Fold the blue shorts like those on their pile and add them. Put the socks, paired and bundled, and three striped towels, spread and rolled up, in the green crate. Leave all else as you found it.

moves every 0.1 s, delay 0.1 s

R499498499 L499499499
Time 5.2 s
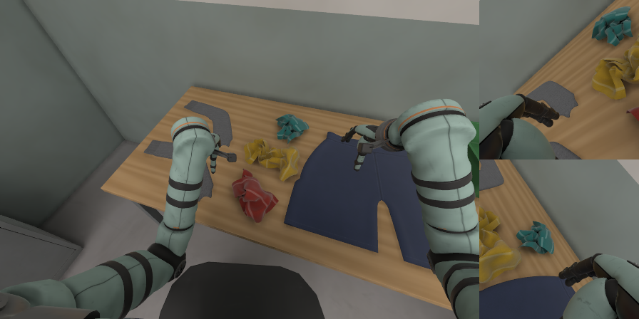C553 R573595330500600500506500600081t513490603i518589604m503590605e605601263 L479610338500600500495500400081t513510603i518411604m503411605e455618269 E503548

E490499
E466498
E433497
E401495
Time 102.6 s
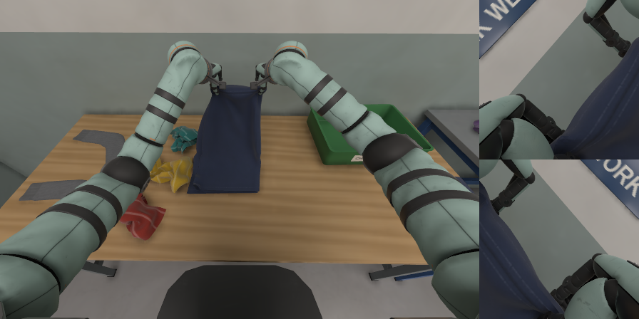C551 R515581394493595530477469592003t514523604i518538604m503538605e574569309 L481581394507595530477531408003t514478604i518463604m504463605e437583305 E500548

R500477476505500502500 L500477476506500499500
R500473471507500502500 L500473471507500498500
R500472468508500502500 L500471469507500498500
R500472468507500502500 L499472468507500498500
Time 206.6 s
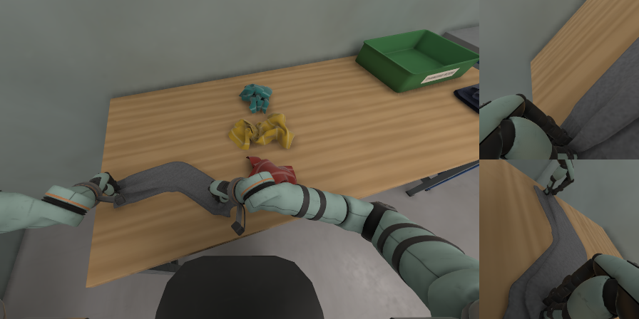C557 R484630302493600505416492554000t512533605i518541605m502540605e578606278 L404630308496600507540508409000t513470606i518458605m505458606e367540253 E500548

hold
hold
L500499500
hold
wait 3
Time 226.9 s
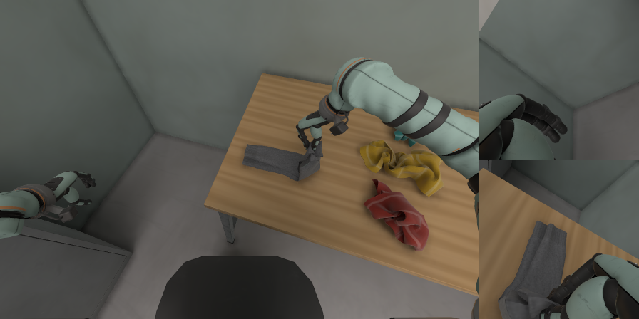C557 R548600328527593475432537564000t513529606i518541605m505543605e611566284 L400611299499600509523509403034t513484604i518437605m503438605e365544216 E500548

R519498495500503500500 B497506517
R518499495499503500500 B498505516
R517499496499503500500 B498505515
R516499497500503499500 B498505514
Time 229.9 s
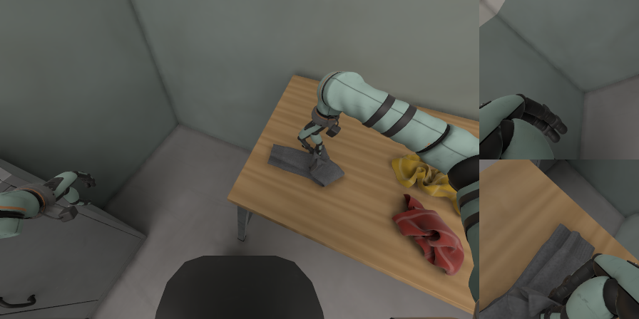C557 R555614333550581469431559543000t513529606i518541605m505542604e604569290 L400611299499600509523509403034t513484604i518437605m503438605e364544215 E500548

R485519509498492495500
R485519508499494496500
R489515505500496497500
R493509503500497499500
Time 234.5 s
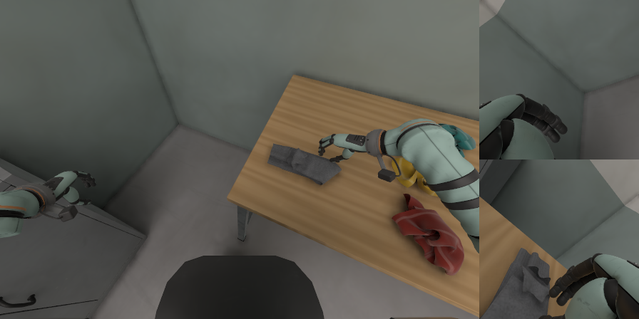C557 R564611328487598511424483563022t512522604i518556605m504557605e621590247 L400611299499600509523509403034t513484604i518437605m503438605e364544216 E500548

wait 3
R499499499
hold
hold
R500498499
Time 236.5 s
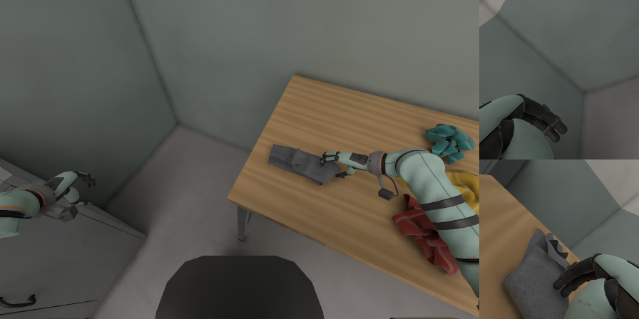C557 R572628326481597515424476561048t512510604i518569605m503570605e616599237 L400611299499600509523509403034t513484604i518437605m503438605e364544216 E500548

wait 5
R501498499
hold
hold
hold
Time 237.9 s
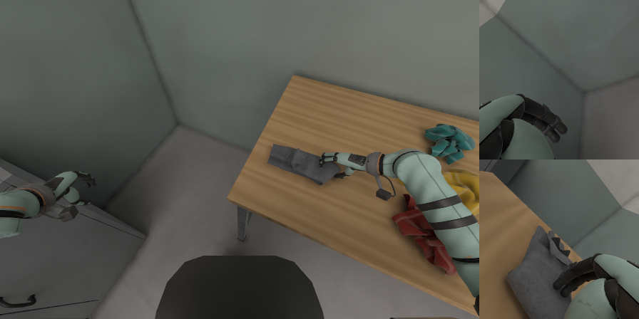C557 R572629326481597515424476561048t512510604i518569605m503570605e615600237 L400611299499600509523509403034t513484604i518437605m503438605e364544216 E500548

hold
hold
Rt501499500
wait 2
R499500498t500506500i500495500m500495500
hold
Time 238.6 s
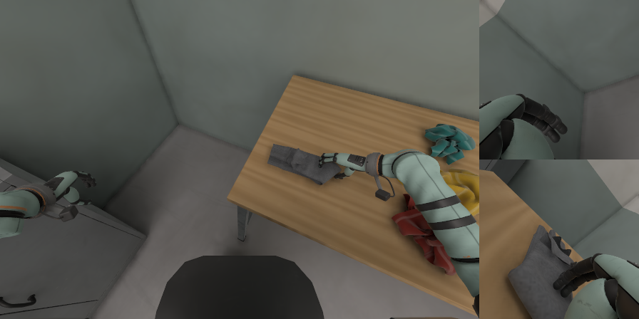C557 R572630326481597515424476561048t512509604i518569605m503570605e615600237 L400611299499600509523509403034t513484604i518437605m503438605e364544216 E500548

Ri500495500
R500500499t501504500i500495500m500495500
Rt500504500m500495500
R500500499i500495500
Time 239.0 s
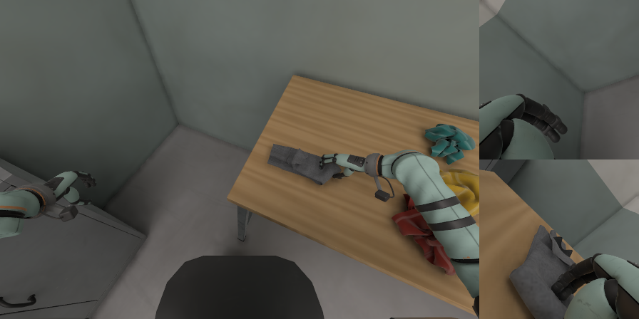C557 R572630326481597515424476561036t512515604i518563605m504564605e615600237 L400611299499600509523509403034t513484604i518437605m503438605e364544216 E500548

R500501500t500504500i500496500m500495500
Ri500496500m500495500
Rt500504500i500496500m500495500
R500501499t500504500i500496500m500495500
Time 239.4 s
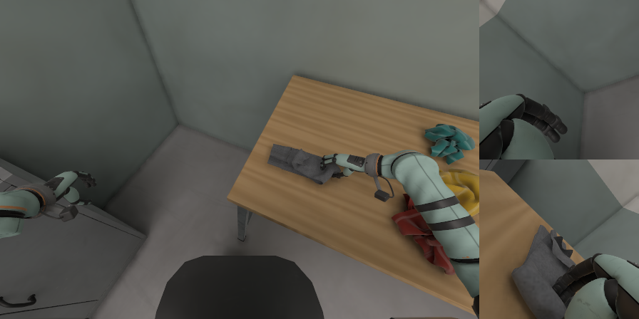C556 R572630326481597515424476561028t513518604i518558605m504558605e615600237 L400611299499600509523509403034t513484604i518437605m503438605e364544216 E500548

Rt500504500i500495500m500495500
Rt500504500i500495500m500495500
R500501500t500504500i500495500m500495500
Rt500504500i500495500m500494500
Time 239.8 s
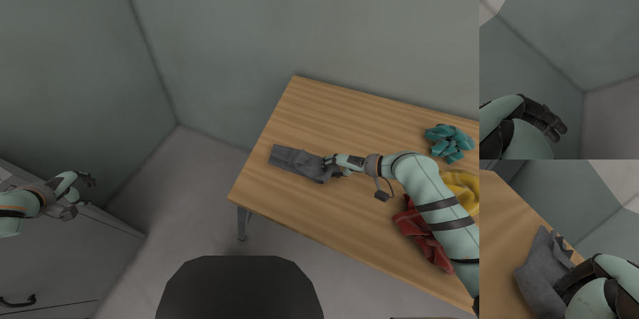C557 R572630326481597515424476561020t512521604i518554605m504553606e615600237 L400611299499600509523509403034t513484604i518437605m503438605e364544216 E500548

R500502499t500504500i500494500m500494500
Rt500505500i500494499m500494499
R501502499i500493499m500493499
Rt500505500i500493499m500498499
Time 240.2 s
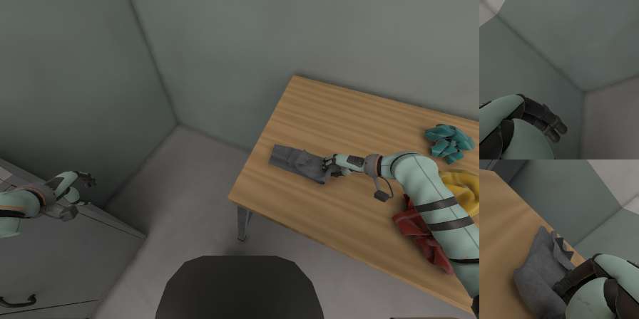C556 R572631326481597515424476561012t512525605i518549606m503549606e615601237 L400612299499600509523509403034t513484604i518437605m503438605e364544216 E500548

Rt501505500
Rt501506500
R501502499500500500500t501507500i500498499
R501502499t501508499
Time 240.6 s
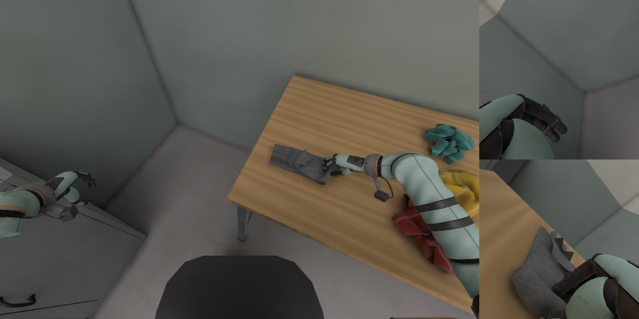C556 R572631326481597515424475561009t512527605i518548606m503548605e615601237 L400611299499600509523509403034t513484604i518437605m503438605e364544216 E500548

Rt501506498i500494498
Rt501512496i499489497m500496499
Rt502518494i499485495m500494498
Rt502519493i498484494m500493497
hold
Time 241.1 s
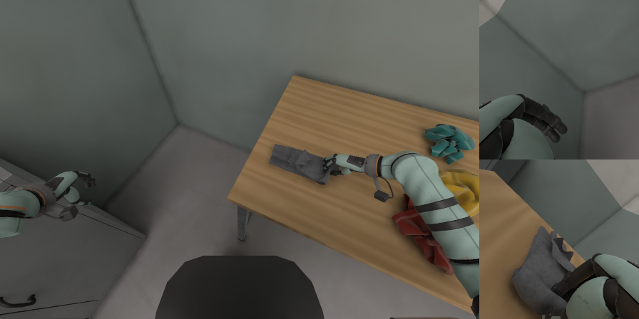C557 R572631326481597516424475560005t512530605i519546606m503548605e615601237 L400611299499600509523509403034t513484604i518437605m503438605e364544216 E500548

hold
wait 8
R500498500497500497500
R499495501494499493500
R496491502492497490500
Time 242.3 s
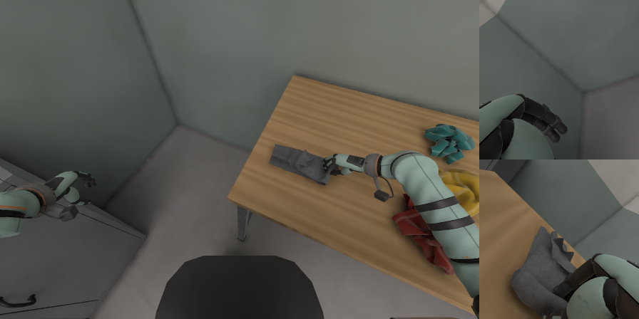C556 R572630326482597514424477561004t510530605i516546606m503548605e615600238 L400611299499600509523509403034t513484604i518437605m503438605e364544216 E500548

R494487503490496487500
R493487503489496486500
R493488503490497486500
R492488504490497485500t504519493
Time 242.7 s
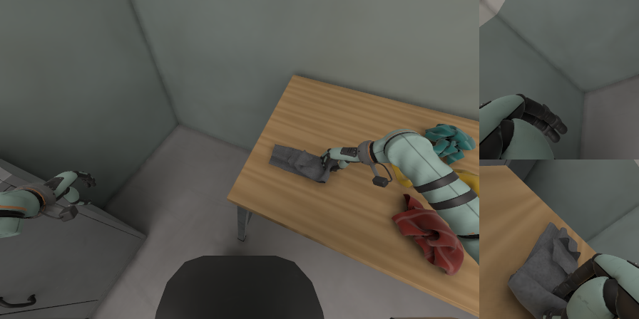C557 R570626327500600499419501558004t511530605i516545606m503547605e619591249 L400611299498600509523509403034t513484604i518437605m503438605e364544216 E500548

R491489504490496485500
R491491504490496486500
R491493505490497486500
R489495505491497485500
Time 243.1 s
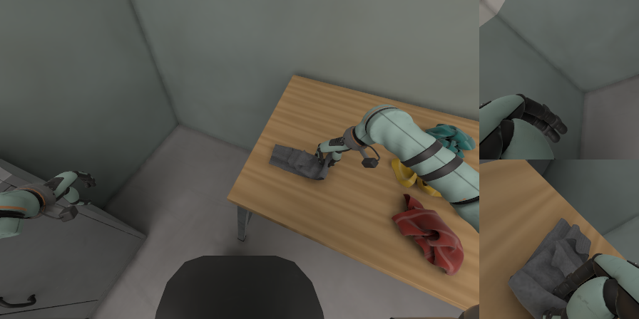C557 R567623328523596485419528552004t511530605i516545606m503547605e618582265 L400611299498600509523509403034t513484604i518437605m503438605e364544216 E500548

R489497505491496485500
R489499505491496485500
R488500504492497485500
R488501505492497485500e473495529
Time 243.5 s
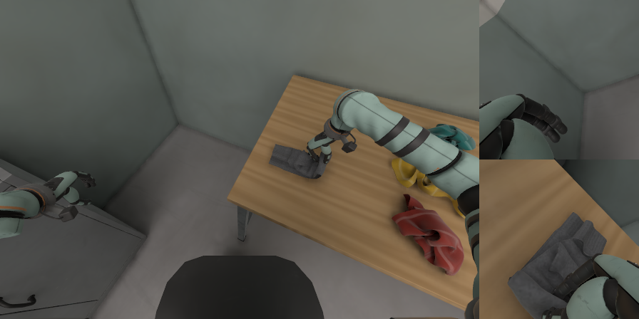C557 R563622330546585474426553542004t511530605i516545606m503547605e610576280 L400611299498600509523509403034t513484604i518437605m503438605e364544215 E500548

R488502505492496484500
R487505505492496484500
R487507505493497485500
R490507504494497488500
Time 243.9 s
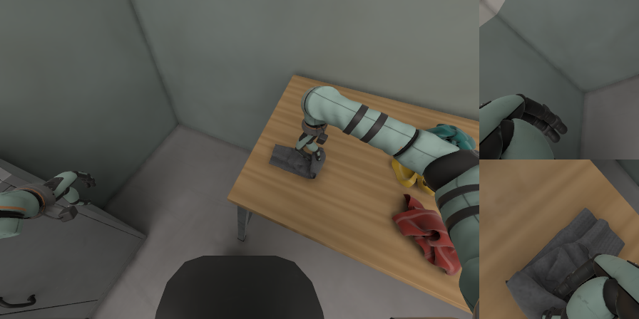C557 R558623333566567467439574530004t511530605i516545606m503547605e598573293 L400611299499600509523509403034t513484604i518437605m503438605e364544215 E500548

R494506502496498492500
R497503500499499496500
hold
hold
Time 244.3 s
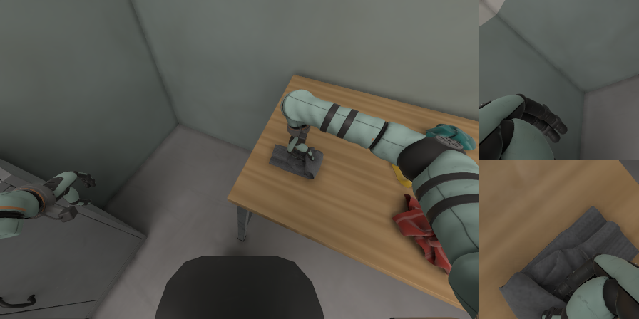C557 R556625334575555465450583523004t511530605i516545606m503547605e589572298 L400611299499600509523509403034t513484604i518437605m503438605e365544215 E500548

hold
Rt503519493
Rt503514495i501492497m501498499
Rt502504498i502501499m500502500
Rt501497499i501507499m500506500
Rt501496499i501507499m500506500
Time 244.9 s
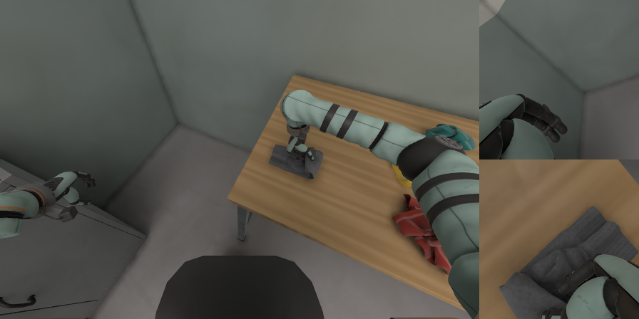C557 R555625334575556465449583523005t512529605i517546606m504547605e589573298 L400611299499600509523509403034t513484604i518437605m503438605e364544215 E500548

Rt501496500i500507500m500505501
Ri500503500m500504501
Rt500499500
Rt500501500i500499500
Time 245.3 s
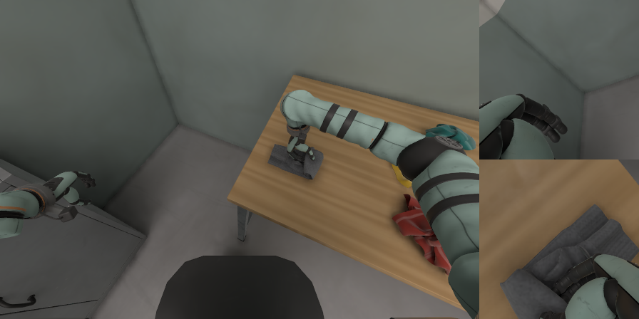C557 R555625334575556465449583523015t513525604i518553605m503553605e589573298 L400611299499600509523509403034t513484604i518437605m503438605e364544215 E500548

Rt500501500
Rt500502500
Rt501507498i500496499m500498499
Rt501513496i500493498m500496499
Rt501511497
Rt500506499i500497499
Rt500502500i500498500
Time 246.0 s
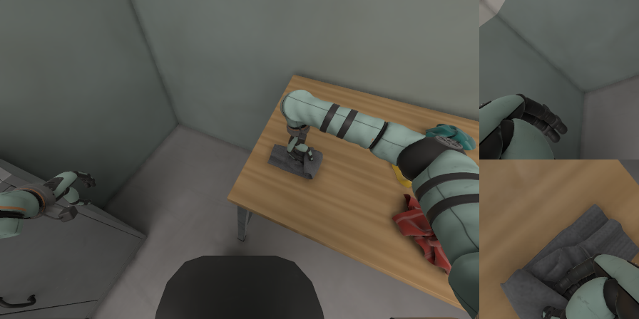C557 R555625334575556465449583523005t513532603i518549604m503550604e589573298 L400611299499600509523509403034t513484604i518437605m503438605e364544215 E500548

Rt500501500i500499500
R500499500m500499500
R496498502500500501500t499500500i500499500
R491497504501500502500
R488495505502499505500t500499500i499500500
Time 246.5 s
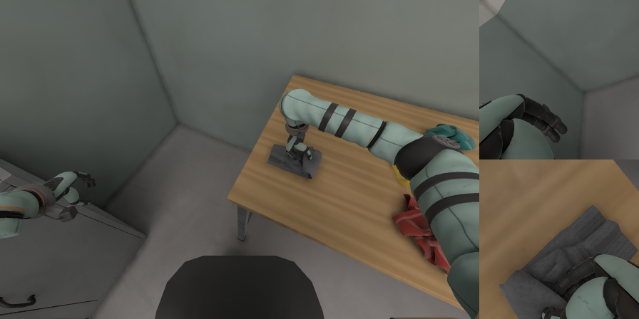C557 R554625335575557465449582524007t513531604i518550605m503550604e588573298 L400611299499600509523509403034t513484604i518437605m503438605e364544215 E500548

R488492505504499508500
R492489503506500511500
R496487501506500514500
R499488500507500515500
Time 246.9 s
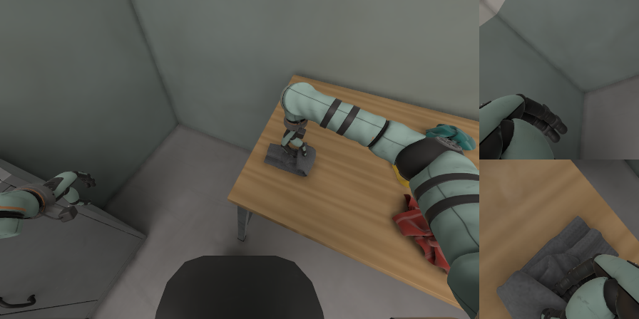C557 R549622337566568470438573528008t513529604i517550605m503550604e589573298 L400611299499600509523509403034t513484604i518437605m503438605e365544215 E500548

R501490499507500515500e518511485
R503491498506500515500e517513483
R505493497506500515500i501500500
R506495496507500515500
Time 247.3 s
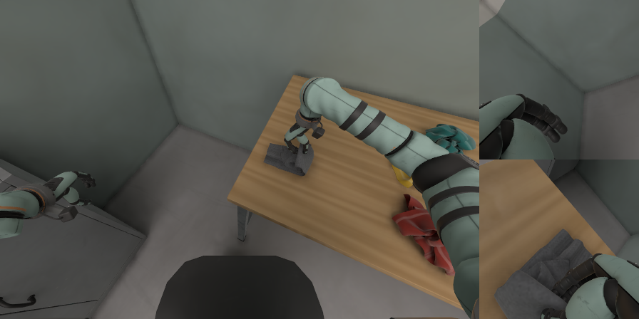C557 R548619337548585478423553535008t513529604i517550605m503550604e597577292 L400611299499600509523509403034t513484604i518437605m503438605e364544215 E500548

R507495496507500514500
R509495495506500514500
R510496494506500515500
R512497493507500515500
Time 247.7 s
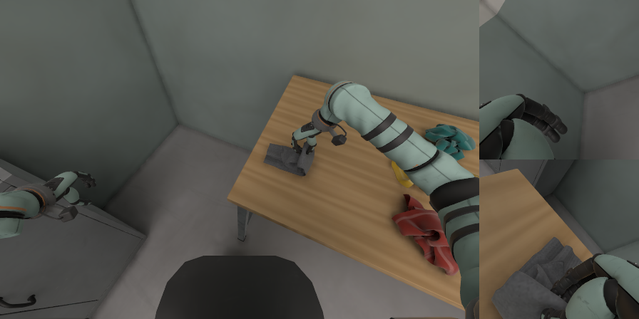C557 R551617336528595487413531539008t513529604i518550605m503550604e605582282 L400611299499600509523509403034t513484604i518437605m503438605e364544215 E500548

R513498493506500514500m500501500
R511499494505501511500
R508499495503501507500
R504499497501500503500
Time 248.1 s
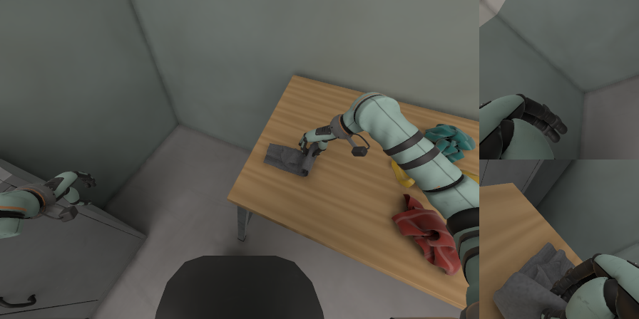C557 R555617334510599496410511542009t513529604i518550605m503550605e611587271 L400611299499600509523509403034t513484604i518437605m503438605e364544216 E500548

R501499499
hold
hold
hold
hold
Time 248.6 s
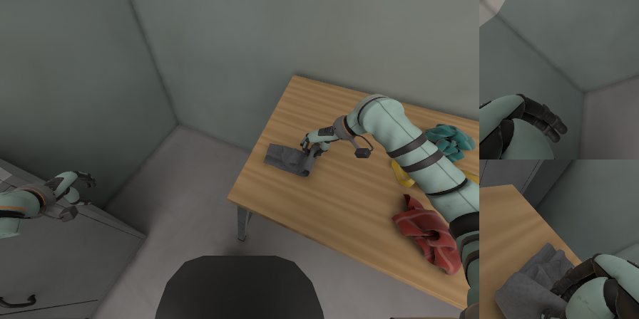C557 R555617334508600496409509541009t513529604i518550605m503551605e612588269 L400611299499600509523509403034t513484604i518437605m503438605e364544215 E500548

R499499499499500497500t500501500i500499500m500499500
R498499500497500493500t500506499i499496499m500497500
R496499501495500490500t501512496i499492497m500495499
R495500501494500487500t501515494i499491496m500495498
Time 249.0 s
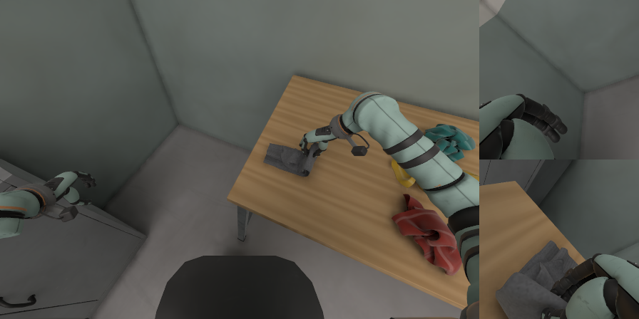C557 R555617334515599493410517541006t513531604i518549605m503549605e612586271 L400611299499600509523509403034t513484604i518437605m503438605e364544216 E500548

R494501501494500486500i500491497
R493501502494500486500t502513495
R493502502494500486500
R493502502494500485500
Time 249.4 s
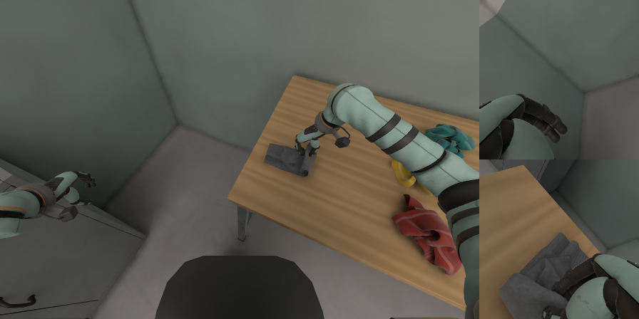C557 R553618335533593484415537539004t513533603i518548605m503549604e607580281 L400611299499600509523509403034t513484604i518437605m503438605e364544215 E500548

R493503502494500485500i499492497m501495499e478492523
R492503502493500486500
R492504502494500486500
R493505502494500486500t501514495
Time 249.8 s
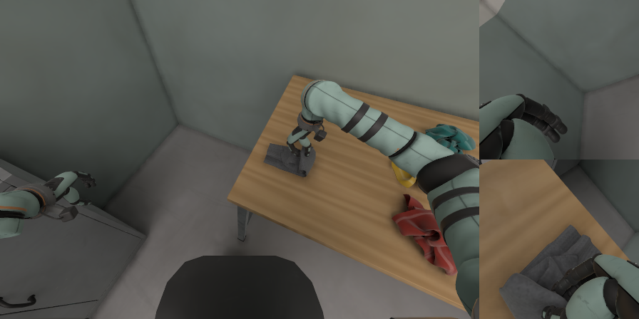C557 R550620336555579474428561533003t513532603i518548605m504548605e598576291 L400611299499600509523509403034t513484604i518437605m503438605e364544215 E500548

R493507502494500486500
R493508503494500486500i499491497
R495506502495500489500m500495498
R497503501497500493500
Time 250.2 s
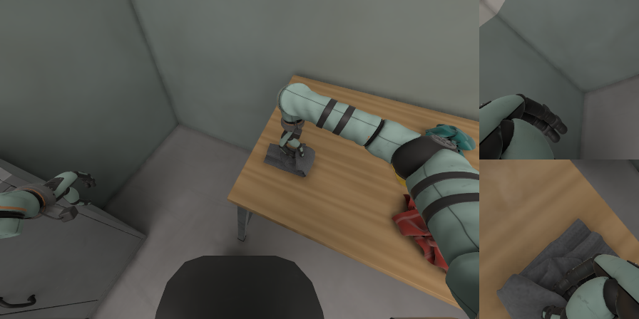C557 R547623337570563467443578526003t513532604i518548605m504548605e587573299 L400612299499600509523509403034t513484604i518437605m503438605e364544215 E500548

R499501500
Rt501515494
hold
hold
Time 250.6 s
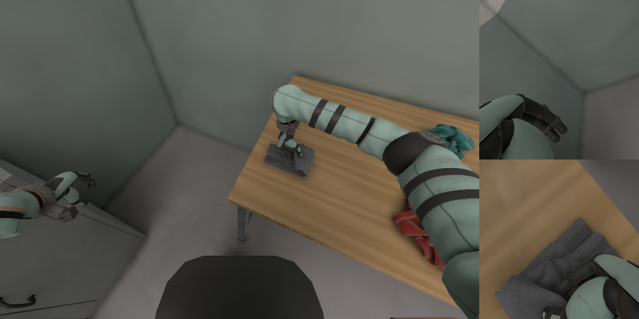C557 R547624337573559466446581525003t513532604i518547605m504548605e583572301 L400611299499600509523509403034t513484604i518437605m503438605e364544215 E500548

R501498499
R502497499t501508497i500497498m500500499
R502496498t500495500i500507500m500509500
R502496498t500485500i500514500m500514500
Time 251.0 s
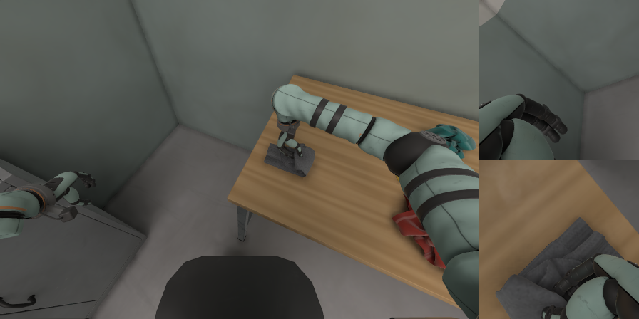C557 R547624337573559466446580525004t513532604i518548605m504549605e583572301 L400612299499600509523509403034t513484604i518437605m503438605e364544215 E500548

R503496498t500483501i500515501m500514501
R503496498m500508500
Rt500494500i500504500m500503500
R502497499t500499500
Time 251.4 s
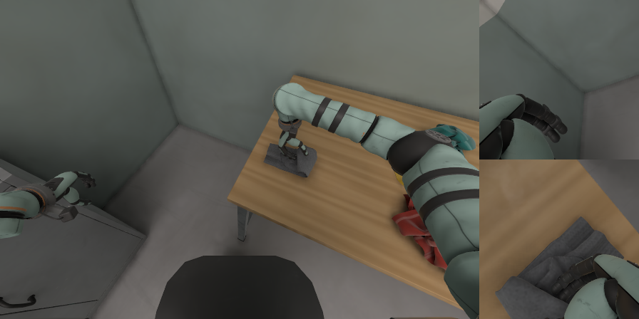C557 R548623337573559466446580525034t513516605i518563606m504562605e584571301 L400611299499600509523509403034t513484604i518437605m503438605e364544215 E500548

R503496498
R503496498
R502496499
R502496499
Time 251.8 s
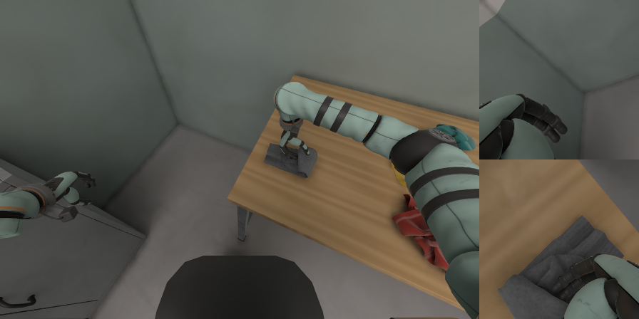C557 R549622336573559466446580525034t513516605i518563605m504563605e585571301 L400611299499600509523509403034t513484604i518437605m503438605e364544215 E500548

hold
hold
hold
R495499501t500494500i500505500m500506500
R489498504501500501500t500489500i500511500m500511500
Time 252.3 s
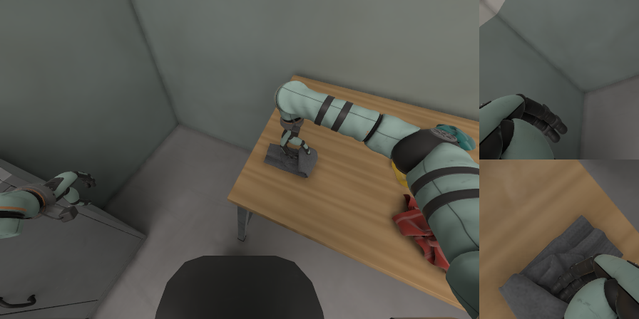C557 R549621336573559466446580525034t513516605i518563605m504563605e586570301 L400612299499600509523509403034t513484604i518437605m503438605e364544215 E500548

R485496506502500503500t500488500i500512500m500512500
R484494506503500506500t500491500
R490489504505500510500e504505497
R497484501507499514500e516506492
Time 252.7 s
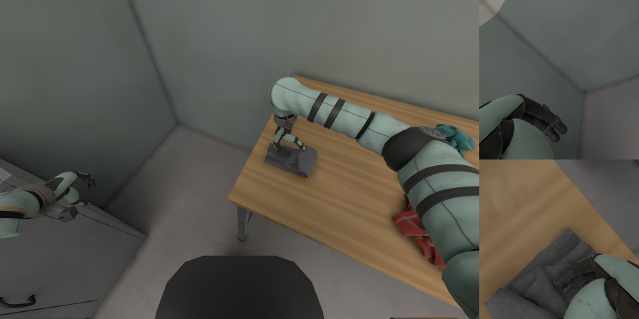C557 R542620339570564468442577527057t513505605i518574605m504574605e582570302 L400612299499600509523509403034t513484604i518437605m503438605e364544215 E500548

R501483499507500516500e521506489
R502486498507500516500
R503492498507500516500
R505496497507500516500
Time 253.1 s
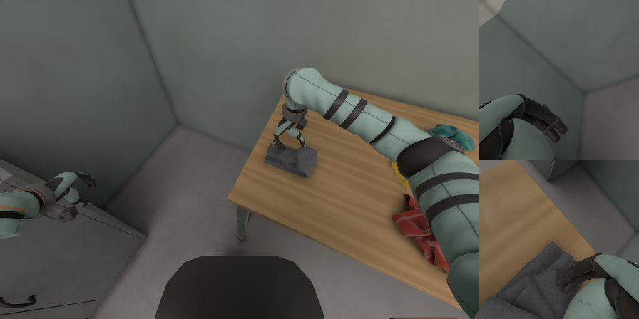C557 R541614340554581476427559534060t513503605i518575605m504575605e590573298 L400611299499600509523509403034t513484604i518437605m503438605e364544215 E500548

R509498496507500516500
R512498494507500516500
R514498492507500516500
R517499492507500516500
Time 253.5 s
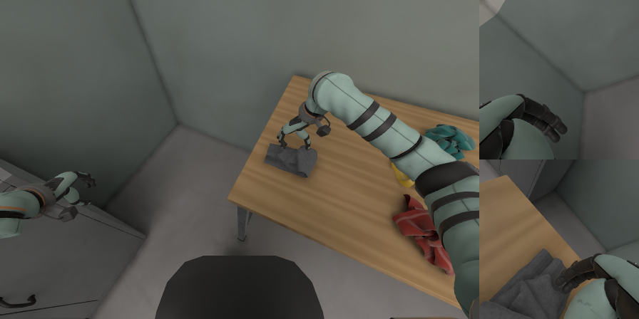C557 R543614339532594486415535539060t513503605i518575605m504575605e600580288 L400612299499600509523509403034t513484604i518437605m503438605e364544215 E500548

R519499491507500516500e519520466
R520499490507500515500e517520465
R517499492505500512500
R512500494503500508500
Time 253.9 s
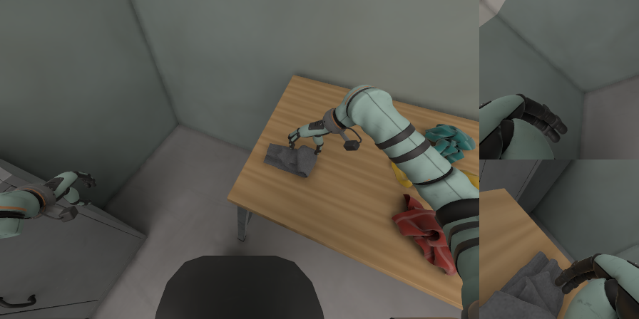C557 R550614336508600497410509542060t513503605i518575605m504575605e609588273 L400611299499600509523509403034t513484604i518437605m503438605e364544215 E500548

R507500496502500504500
hold
R500499499
hold
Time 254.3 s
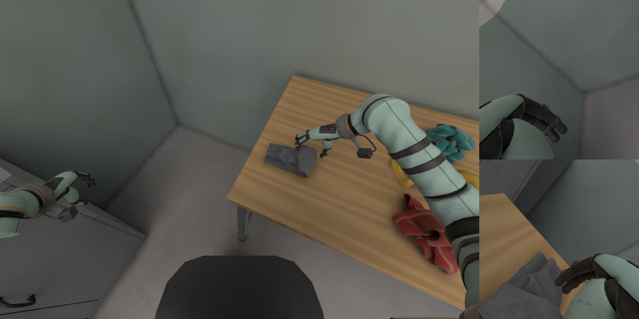C557 R553614334501600500409500542060t513503605i518575605m504575605e611590267 L400611299499600509523509403034t513484604i518437605m503438605e364544215 E500548

R501499499500500501500t500499500i500501500m500501500
R503500498501500504500
R505502497503500507500
R506505496505500510500
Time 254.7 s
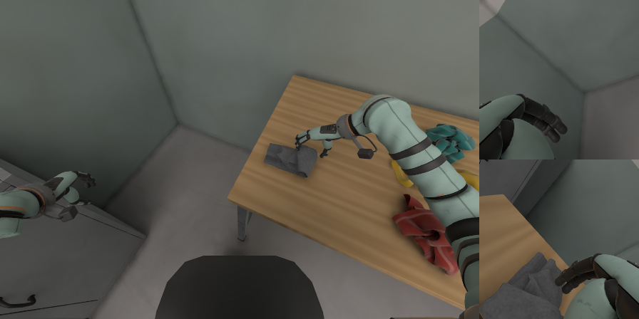C557 R554614334498600501409498542061t513502605i518576605m504576605e612591266 L400611299499600509523509403034t513484604i518437605m503438605e364544215 E500548

R507509495506500513500
R507512496506500514500
R505514497506500514500
R503517498506500513500
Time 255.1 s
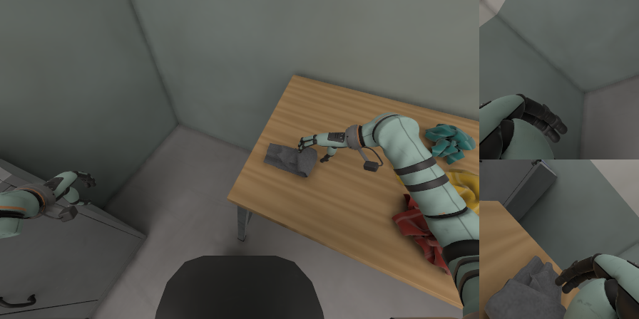C557 R556618333480598509411478541062t513502605i518576605m504576605e610599257 L400611299499600509523509403034t513484604i518437605m503438605e364544215 E500548

R501519499505501511500
R499516499504501507500
R499511499502500503500
R499505499501500502500
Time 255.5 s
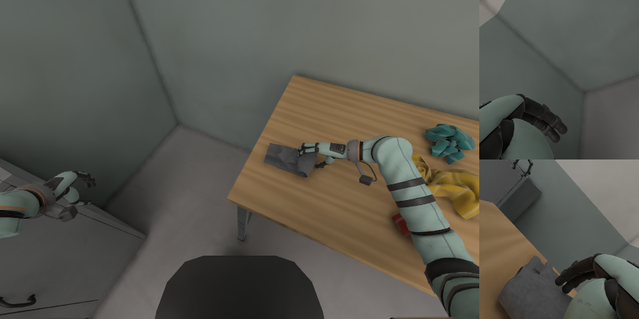C557 R556626333464592516417461539062t513502605i518576605m504576605e605607249 L400611299499600509523509403034t513484604i518437605m503438605e364544216 E500548

hold
hold
hold
Rt500505500i500494500m500494500
R500499500t500511500i500488500m500489500
